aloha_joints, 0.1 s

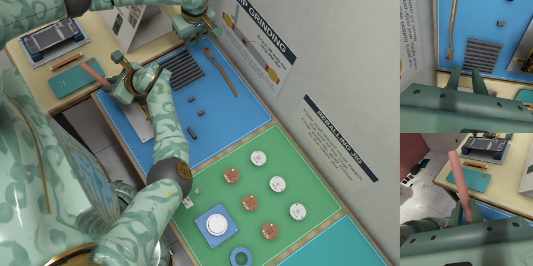R joints 50 -19 -84 50 -104 64 88, 272 272 72, -44 63 -65, 82 57 0, 19. L joints 58 29 -57 68 92 -109 -28, 547 250 101, -1 0 -100, -100 5 1, 27. Torso joints 405. Base. Camera 189 -283 990, 23 29 -93, 84 -55 3
[1.012, 0.506, -0.991, 1.188, 1.599, -1.911, -0.490, 0.24, 0.869, -0.324, -1.469, 0.874, -1.821, 1.126, 1.534, 0.17, 0.405, 0.000, 0.000, 0.000]

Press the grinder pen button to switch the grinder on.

[1.012, 0.506, -0.991, 1.187, 1.599, -1.911, -0.490, 0.24, 0.869, -0.324, -1.469, 0.874, -1.821, 1.126, 1.534, 0.00, 0.405, 0.000, 0.000, 0.000]
